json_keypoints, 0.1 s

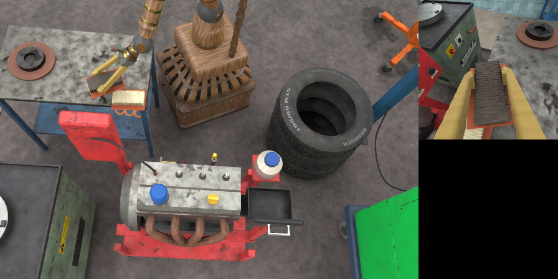R 702 223 130, 73 -6 -68, -5 -100 3, 73. Camera 698 1239 1678, -22 -32 -92, -91 40 8
{"arm": {"points": [613.9, 230.5, 211.0, 704.4, 269.6, 128.2, 699.5, 176.7, 131.4]}}

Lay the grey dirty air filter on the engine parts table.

{"arm": {"points": [652.0, 198.5, 182.1, 749.8, 213.3, 103.8, 732.2, 137.3, 106.3]}}
